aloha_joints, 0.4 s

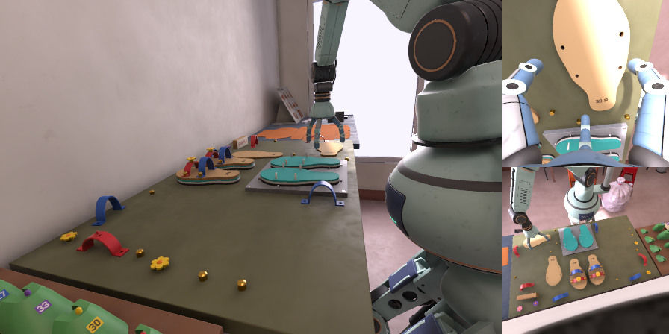R joints 59 38 104 13 35 151, 230 -430 40, 0 0 -100, -76 65 0, 135, tips 0 -75 147, 66 38 146, -66 38 146. Torso joints 261. Base. Camera 161 571 254, 33 -90 -29, -94 -32 -8
[1.030, 0.657, 1.815, 0.228, 0.608, 2.638, 0.95, 0.000, -0.075, 0.147, 0.066, 0.038, 0.146, -0.066, 0.038, 0.146, 0.261, 0.000, 0.000, 0.000]

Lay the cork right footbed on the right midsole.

[1.089, 0.735, 1.695, 0.217, 0.649, 2.818, 0.95, 0.000, -0.076, 0.147, 0.066, 0.038, 0.146, -0.065, 0.037, 0.146, 0.261, 0.000, 0.000, 0.000]
